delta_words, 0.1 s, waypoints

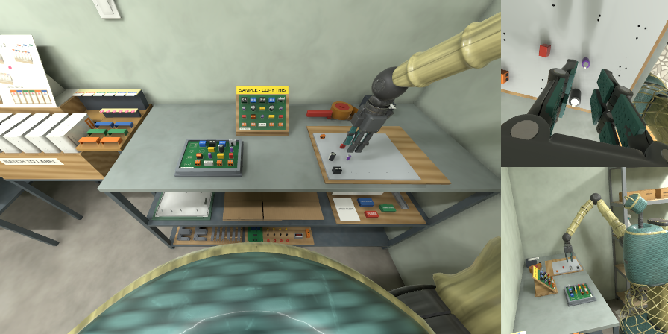R 396 453 502, 0 100 0, -1 0 -100, 30. Base. Camera 554, 0 76 65, 100 0 0

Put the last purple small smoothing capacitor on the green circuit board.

R right 26 down 12 away 1 tipright 1 B500500500
